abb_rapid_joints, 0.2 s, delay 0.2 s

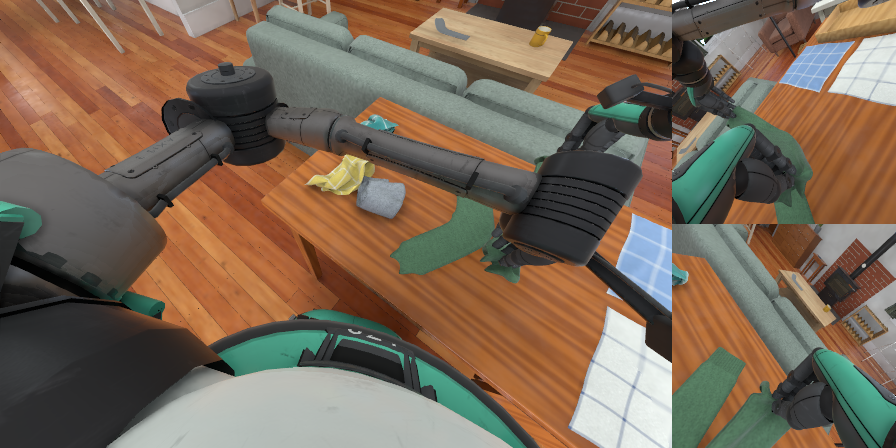R joints 36 57 -20 111 48 -78 29, 539 -317 941, 1 -1 -100, 100 -1 1, 0, tips 15 37 125, 21 49 125, 4 48 125, -13 47 122, -27 49 110. L joints 84 2 -87 114 47 -79 61, 296 -203 940, -1 0 -100, -63 77 1, 0, tips 14 -41 124, 22 -50 126, 3 -48 125, -13 -47 122, -28 -49 109. Torso joints 245. Base. Head 15 55. Camera 120 18 1277, 45 15 -88, 26 -97 -3
T_ROB_R: MoveAbsJ [35.7,57.1,-19.7,110.6,47.6,-78.4,28.9], vmax, fine, tool0;
T_ROB_R: g_MoveTo 0.0;
T_ROB_R: Set_thumb [14.7,37.1,125.0];
T_ROB_R: Set_index [20.6,49.4,125.3];
T_ROB_R: Set_middle [4.3,47.9,124.9];
T_ROB_R: Set_ring [-12.7,47.2,121.7];
T_ROB_R: Set_little [-27.2,49.3,109.6];
T_ROB_L: MoveAbsJ [83.8,2.0,-86.8,113.9,47.1,-79.1,61.0], vmax, fine, tool0;
T_ROB_L: g_MoveTo 0.0;
T_ROB_L: Set_thumb [13.8,-40.8,124.3];
T_ROB_L: Set_index [21.9,-50.4,125.7];
T_ROB_L: Set_middle [3.2,-48.4,125.0];
T_ROB_L: Set_ring [-12.8,-46.6,121.6];
T_ROB_L: Set_little [-27.7,-48.8,109.4];
Set_torso [244.6];
Set_base [0.0,0.0,0.0];
Set_head [14.9,55.1];

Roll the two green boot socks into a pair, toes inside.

T_ROB_R: MoveAbsJ [40.1,51.4,-24.6,108.8,42.7,-80.5,30.8], vmax, fine, tool0;
T_ROB_R: Set_thumb [19.7,72.1,108.3];
T_ROB_R: Set_index [19.1,31.1,116.9];
T_ROB_R: Set_middle [4.7,41.0,120.8];
T_ROB_R: Set_ring [-12.7,47.9,121.7];
T_ROB_R: Set_little [-27.1,49.7,109.6];
T_ROB_L: MoveAbsJ [82.8,8.7,-86.9,117.8,46.9,-77.3,58.8], vmax, fine, tool0;
T_ROB_L: Set_thumb [19.3,-73.6,106.8];
T_ROB_L: Set_index [18.5,-29.1,115.9];
T_ROB_L: Set_middle [5.0,-40.1,120.5];
T_ROB_L: Set_ring [-12.8,-47.3,121.6];
T_ROB_L: Set_little [-27.6,-49.6,109.3];
Set_base [0.1,0.1,0.0];
